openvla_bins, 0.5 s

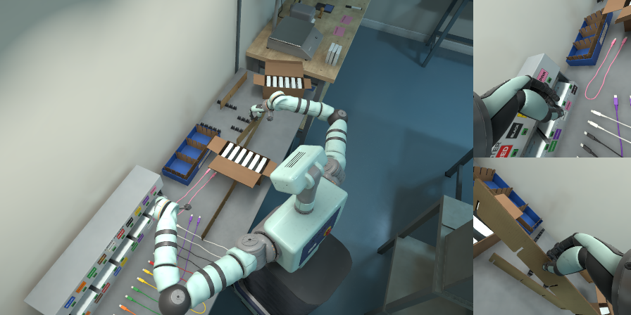R 92 -197 1554, -8 56 83, -87 -45 22, 0, tips 13 34 105, 20 45 105, 6 45 106. L -288 215 1220, -3 58 82, 57 68 -46, 13, tips 13 -27 105, 20 -53 105, 6 -53 106. Base. Camera 1348, 3 -58 -81

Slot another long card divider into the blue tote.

41 152 107 128 128 128 0 128 128 128 128 128 128 128 128 128 128 128 128 128 128 128 43 128 128 128 128 128 128 128 128 128 128 128 128
